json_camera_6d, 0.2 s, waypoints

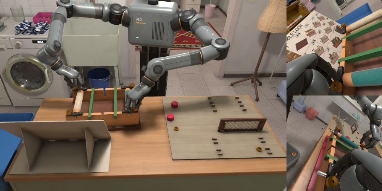R -373 -51 1257, 2 80 60, 99 7 -13, 20, tips 16 29 123, 25 67 124, 6 65 123, -13 40 63. L -43 57 1118, -4 82 58, 82 -30 49, 21, tips 17 -28 123, 25 -65 125, 6 -65 124, -13 -40 62. Base. Camera 839, 1 -80 -60
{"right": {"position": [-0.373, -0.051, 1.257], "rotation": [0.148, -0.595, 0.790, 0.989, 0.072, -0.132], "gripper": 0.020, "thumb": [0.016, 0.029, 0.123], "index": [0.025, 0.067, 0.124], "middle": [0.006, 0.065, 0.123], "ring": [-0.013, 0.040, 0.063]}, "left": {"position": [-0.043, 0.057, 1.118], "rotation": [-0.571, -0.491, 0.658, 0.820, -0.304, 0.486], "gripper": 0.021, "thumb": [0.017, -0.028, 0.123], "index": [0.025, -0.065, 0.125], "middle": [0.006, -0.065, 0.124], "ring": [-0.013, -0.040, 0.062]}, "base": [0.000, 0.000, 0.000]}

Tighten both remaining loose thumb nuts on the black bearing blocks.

{"right": {"position": [-0.369, -0.051, 1.257], "rotation": [0.462, -0.526, 0.714, 0.887, 0.254, -0.386], "gripper": 0.006, "thumb": [0.018, 0.040, 0.120], "index": [0.025, 0.061, 0.124], "middle": [0.006, 0.061, 0.123], "ring": [-0.013, 0.040, 0.061]}, "left": {"position": [-0.043, 0.056, 1.117], "rotation": [-0.248, -0.585, 0.772, 0.967, -0.105, 0.231], "gripper": 0.006, "thumb": [0.018, -0.039, 0.121], "index": [0.024, -0.058, 0.123], "middle": [0.006, -0.060, 0.122], "ring": [-0.013, -0.040, 0.060]}, "base": [0.000, 0.000, 0.000]}
